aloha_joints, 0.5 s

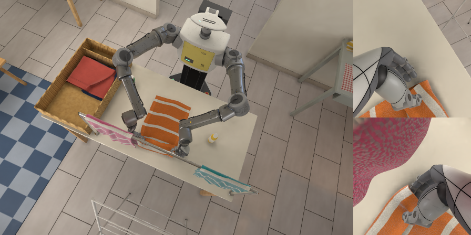R joints 95 45 -102 81 107 -52 130, 773 -116 839, 4 74 -67, 24 -65 -72, 37, tips 14 24 134, 25 78 135, 6 77 135, -11 78 132. L joints 104 42 -112 89 99 -58 161, 757 130 842, 23 -52 -82, 0 -84 54, 38, tips 14 -24 134, 25 -78 136, 7 -78 135, -11 -78 132. Torso joints 589. Base. Camera 1047 112 2218, -35 -5 -93, -39 91 10
[1.808, 0.734, -1.961, 1.548, 1.734, -1.018, 2.803, 0.36, 0.014, -0.024, 0.134, 0.025, -0.078, 0.136, 0.007, -0.078, 0.135, -0.011, -0.078, 0.132, 1.666, 0.788, -1.789, 1.416, 1.875, -0.910, 2.272, 0.36, 0.014, 0.024, 0.134, 0.025, 0.078, 0.135, 0.006, 0.077, 0.135, -0.011, 0.078, 0.132, 0.589, 0.000, 0.000, 0.000]

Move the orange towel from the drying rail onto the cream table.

[1.807, 0.734, -1.962, 1.548, 1.733, -1.018, 2.803, 0.36, 0.014, -0.024, 0.134, 0.025, -0.077, 0.135, 0.007, -0.078, 0.135, -0.011, -0.078, 0.132, 1.617, 0.834, -1.728, 1.417, 1.973, -0.862, 2.325, 0.36, 0.014, 0.024, 0.134, 0.025, 0.077, 0.135, 0.006, 0.077, 0.135, -0.011, 0.079, 0.132, 0.589, 0.000, 0.000, 0.000]
